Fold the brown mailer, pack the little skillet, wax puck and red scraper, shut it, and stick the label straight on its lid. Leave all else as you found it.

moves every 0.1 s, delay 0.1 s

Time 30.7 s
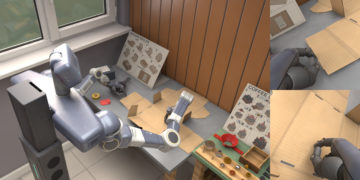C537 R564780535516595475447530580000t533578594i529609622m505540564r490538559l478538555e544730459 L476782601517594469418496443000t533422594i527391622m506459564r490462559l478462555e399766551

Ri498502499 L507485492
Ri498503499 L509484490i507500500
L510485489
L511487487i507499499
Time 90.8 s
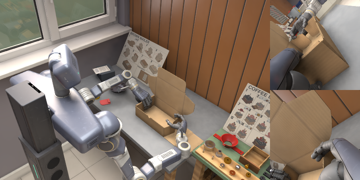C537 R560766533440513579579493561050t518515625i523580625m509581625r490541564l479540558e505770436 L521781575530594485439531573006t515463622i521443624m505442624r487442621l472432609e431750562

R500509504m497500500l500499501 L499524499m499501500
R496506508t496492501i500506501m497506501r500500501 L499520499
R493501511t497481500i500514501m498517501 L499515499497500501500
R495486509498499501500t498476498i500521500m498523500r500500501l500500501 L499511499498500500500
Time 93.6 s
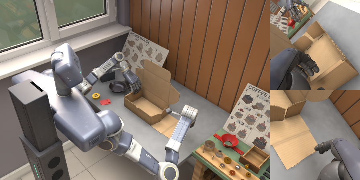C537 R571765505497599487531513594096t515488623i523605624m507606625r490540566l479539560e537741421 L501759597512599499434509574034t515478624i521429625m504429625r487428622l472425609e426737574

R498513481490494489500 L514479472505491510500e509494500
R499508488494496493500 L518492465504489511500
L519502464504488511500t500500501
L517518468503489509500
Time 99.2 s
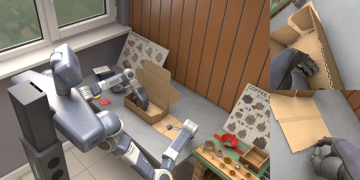C537 R574784503494600495521506598000t533578595i528609620m505540564r490538559l478538555e530749419 L512782577490599507419488557034t515478625i521428626m504429626r487428622l472425609e429748565

R499501500514500512500i504503499 Li500487501
R498499501514500512500i504508497
R497496503514499513500i504503500
R496493505511499510500i505507498
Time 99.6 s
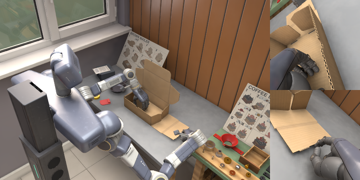C537 R574784503476596516522490597000t533578595i528609620m505540564r490538559l478538555e527753420 L512782577490599507419488557034t515478625i521429625m504429626r487428622l472425609e429748565

R493488507i505506498e503497500 Lm500499499
R491484508500498500500i505505499
R490484510 Li500486501
R489486511i505504499
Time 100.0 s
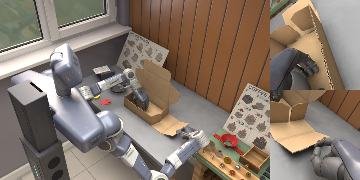C537 R573778505473594519523487596000t533578595i528608622m505540564r490538559l478538555e528752419 L512782577490599507419488557035t515478625i521428625m504428625r487428622l472425609e429748564

R487487512i505504499
R490488509497498498500i505505498
R496488503493498495500
R504494496492498494500
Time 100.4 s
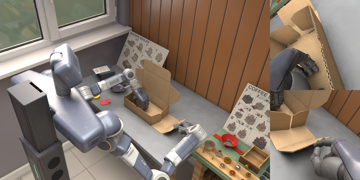C537 R570772508477596515521490597000t533578595i532612620m505540564r490538559l478538555e530749420 L512782577490599507419488557035t515478625i521428625m504428625r487428622l472425609e429748564

R511506489495499496500i499500500
R512518486497500498500i497498501
R510525488i497497501
R506521493i498498501
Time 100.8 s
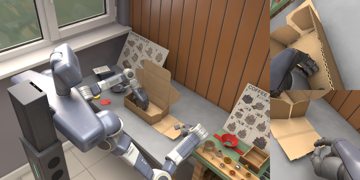C537 R575779502480598510521494598000t533578595i530611621m505540564r490538559l478538555e530750419 L512782577490599507419488557036t515478625i521427625m504428625r487428622l472425609e429748565

Li500488502
R500501500 Li500489502
R500500500
hold
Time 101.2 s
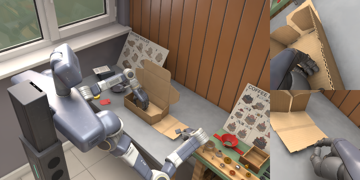C537 R576781502481598510520494598000t533578595i529610621m505540564r490538559l478538555e529750419 L512782577490599507419488557035t515478625i521428626m504428625r487428622l472425609e429748565

R500506500e500500498
R501517499e497503499 Li499488501
R499518501
R494510506501499500500
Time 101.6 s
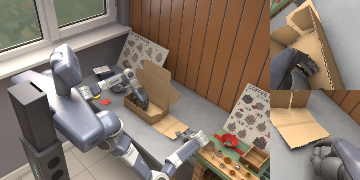C537 R576787501480598510521494598000t533578595i529610621m505540564r490538559l478538555e528752419 L512782577490599507419488557035t515478625i521428626m504428625r487428622l472425609e429748565

R493498508
R495489505
R497484503
R496482504
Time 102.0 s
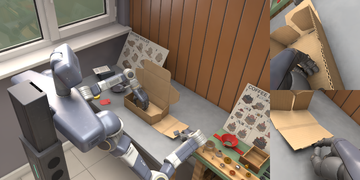C537 R574783504481598511520493598000t533578595i528609622m505540564r490538559l478538555e528752419 L512782577490599507419488557035t515478625i521428626m504428625r487428622l472425609e429748565

R494484506500500501500 Li500487501
R491489510502500503500
R487499514505500505500
R484509516507500506500 L498509500
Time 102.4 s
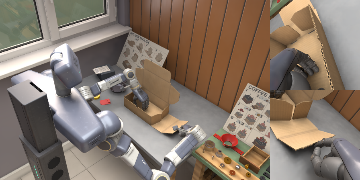C537 R570779508477596515521490597000t533578595i528609622m505540564r490538559l478538555e528752420 L512782577490599507419488557035t515478625i521428625m504428625r487428622l472425609e429748565

R483516518506499505500i502502499e491511506
R483516518504499504500e492509506
R484513517502500502500e493508506
R486508515 Li500488501
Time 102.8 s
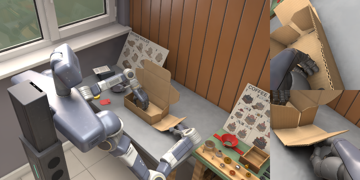C537 R562785516470593521521485597000t533578595i529610621m505540564r490538559l478538555e524756423 L512782577490599507419488557035t515478625i521428625m504428625r487428622l472425609e429748564

R488502512500500500500
R489496511
R490490510
R491485509
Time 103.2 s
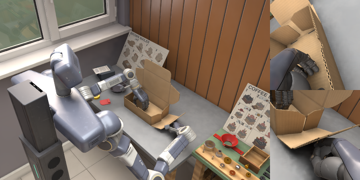C537 R558784520470593521521485596000t533578595i529610621m505540564r490538559l478538555e524757425 L512782577490599507419488557035t515478625i521428625m504428625r487428622l472425609e429748565

R490480510498500497500 Li501488501
R488477512494500494500
R486479514491500492500
R485483517491499492500e520482511
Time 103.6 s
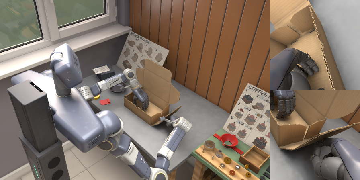C537 R553775525478596514521491597000t533578595i528610621m505540564r490538559l478538555e529753427 L512782577490599507419488557035t515478625i521428625m504428625r487428622l472425609e429748565

R483487518492499492500e520482514
R482490519492500492500 Li500488502
R492491508493500494500
R511491488
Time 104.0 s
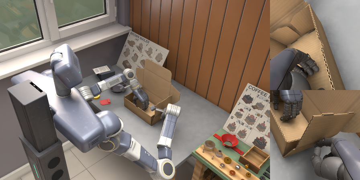C537 R548770531488599502520501598000t533578595i529610621m505540564r490538559l478538555e536746433 L512782577490599507419488557035t515478625i521428625m504428625r487428622l472425609e429748565

R524489475499500498500
R528485471498500497500 Li499489501
R527482472496498496500
R527481475496494495500e510481488
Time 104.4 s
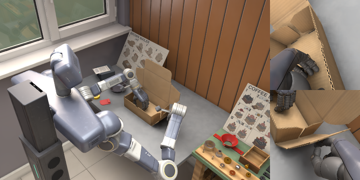C537 R559764519493600498519503598000t533578595i529610621m505540564r490538559l478538555e538742427 L512782577490599507419488557035t515478625i521428625m504428625r487428622l472425609e429748565

R524485481500491495500i499500500e507485489 Li500489501
R519492489504488496500
R515497495506485497500
R512500498507484499500
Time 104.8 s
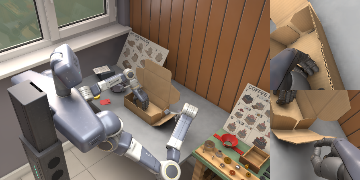C537 R569759513499600502501498600000t533578595i528610621m505540564r490538559l478538555e540739423 L512782577490599507419488557035t515478625i521428625m504428625r487428622l472425609e429748565

R511501500507485499500
R509502501507485499500
R509502501508485500500
R509503501508485500500
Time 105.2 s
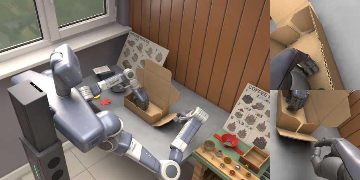C537 R573760514498599514478486596000t533578595i528610621m505540564r490538559l478538555e540739426 L512782577490599507419488557035t515478625i521428625m504428625r487428622l472425609e429748565

R509503501508485499500
R510503501508485499500
R510503501507485500500 Li500489502
R510503501507485500500
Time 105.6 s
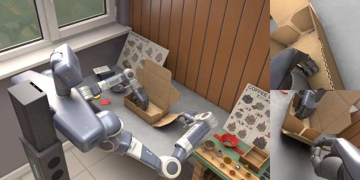C537 R578761514494597525456475586000t533578595i528610621m505540564r490538559l478538555e542738431 L512782577490599507419488557035t515478625i521428625m504428625r487428622l472425609e429748565

R507502501506489499500
hold
R500499501500499500500
hold
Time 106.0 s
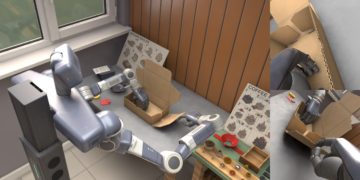C537 R580762515492595529447471580000t533578595i528610621m505540564r490538559l478538555e543736434 L512782577490599507419488557035t515478625i521428626m504428625r487428622l472425609e429748565

hold
Rt500499502m500500501
Rt499485515i498499501m500499512r500499502l500499501
Rt493454530i495497502m499510540r500498526l502496514 Li500488501
Rt488431528i494496503m499541556r498525557l500505540
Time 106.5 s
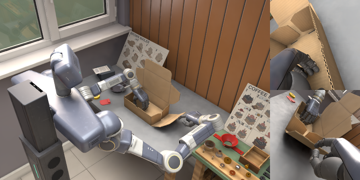C537 R580762515492595529447471580000t532561612i526609622m506539581r491535566l479535559e543736435 L512782577490599507419488557035t515478625i521428626m504428625r487428622l472425609e429748565

Rt486430512i495496502m498564544r497556557l495539551
R500500500t489457500m499554519r498568532l492571530
Rt493477496l495555507
Rm500510500r500517499
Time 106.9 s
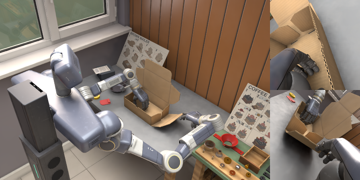C537 R580762515491595529447471580095t517494625i521605624m504602625r488600623l472596607e543736435 L512782577490599507419488557035t515478625i521428626m504428625r487428622l472425609e429748565

Rt498494498m500504500r500507499l500507496
Rl500506497
Li500489501
Rt500499500l499505497 Li500489500
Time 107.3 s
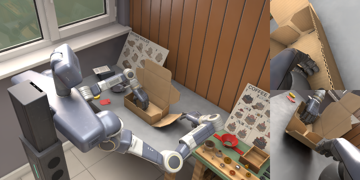C537 R580762515492595529447471580096t515488623i521605624m504606625r488607622l473601604e543736435 L512782577490599507419488557035t515478625i521428626m504428625r487428622l472425609e429748565

hold
R498501501t500509502i500494502m500497500r500497500l500497502
R492505507501501501500t500511502i500491502m500488500r500488500l500495503e497504499
R484509515503501502500t500508501i500492501e494510500 Li500489502m500501501
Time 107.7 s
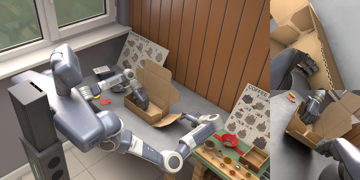C537 R578763516491595530448470580091t515495625i521600626m504602625r488602622l473599605e543737434 L512783577490599507419488557035t515478625i521428624m504428625r487428622l472425609e429748564

R479504521505500503500t500504500m500490500r500491499l500496502
R477496524505500504500t500503500i500497500l500497501
R476493525505500503500t500504500i500496500r500498500 Li500489502
R475494526505500503500i500499500m501499500
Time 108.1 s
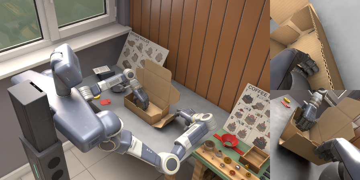C537 R569762526487592537450461578077t515500625i521593626m503592625r488593621l473593608e540742436 L512783577490599507419488557035t515478625i521428625m504428625r487428622l472425609e429748564

R475494526504499503500t501515501i500494501m501496500
R475494526504498503500t501527499i500488500m501492499e497504509
R475493526503498502500t501525498i500487500
R475494525502497501500t499488499i500505499m500505500r500499500
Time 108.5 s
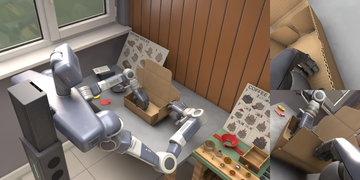C537 R558759537482589542450455574044t516524624i521581626m504584624r488593622l473593607e538744440 L512782577490599507419488557035t515478625i521428625m504428625r487428622l472425609e429748564

R475499525502496501500t499478500m500509501
R476504524503496502500t499489500i500500499m500499501r500490500l500494502 Li500489502
R477511523503495502500t500494499i500502499m500500501r500498500l500497501 Lm500499500
R478518520502493501500t500499500i500500499m500498500r500499500l500498501
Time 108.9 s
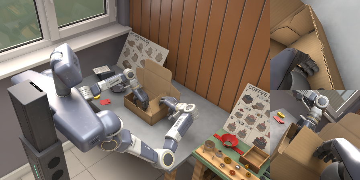C537 R547760548477587544447451569064t515508624i520585625m504588626r488587622l473589609e536746448 L512782577490599507419488557035t515478625i521428626m504428626r487428622l472425609e429748564

R481520517498495499500t500498500m500500499e499499513
R485519515494498495500t500502500i501501500m500497499r500499500l500499500
R490514511490499491500t500505500i500497501m500499500
R493511507487499489500t501512500i500492501m500498501r500497500l500497500 Lm500501500
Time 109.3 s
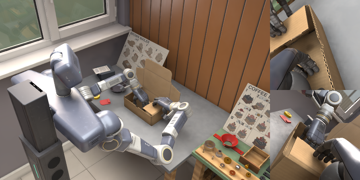C537 R540768554480591536440460569065t515507624i521587625m504587625r488588622l473589609e536745453 L512782577491599507419488557035t515478625i521428626m504428626r487428622l472425609e429748564

R496510505486500488500t500509500i500493500m500499500r500493500l500494500
R497512504486500487500i500494500m500498500r500492500l500493500
R498512502487500488500t500497500i500501500m500496500r500498500l500499500 Li500489501
R498512502488500489500t500498500i500501500m500497500r500498500l500499500
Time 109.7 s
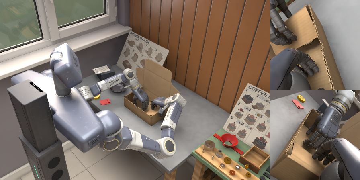C537 R540773555498599516435487575053t515514624i521580625m504585625r488581622l473582609e539738458 L512782577491599507419488557035t515478625i521428626m504428626r487428622l472425609e429748564

R500510500490500492500m500495500
R501507499494500495500t500507500i500496500m500499500r500496500l500496500
R502506499495501496500t500508499i500495500
R502506499495500496500t500507499i500495500m500499500r500496500l500497500
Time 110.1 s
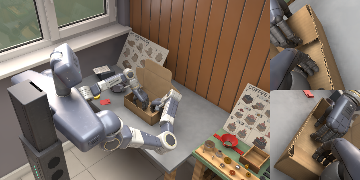C537 R540776555508600504435502576048t515518624i521579625m504582625r488578622l473580609e540735461 L512782577491599507419488557035t515478625i521428626m504428626r487428622l472425609e429748564

R501505498497500497500t500505499i500495500m500497500r500496500l500496500
R501505498498500497500t500504500i500495500e502496500
R502504498t500504500i500495500m500497500r500497500l500497500
R502503498t500504500i500496500m500497500r500497500l500497500 Li500490501
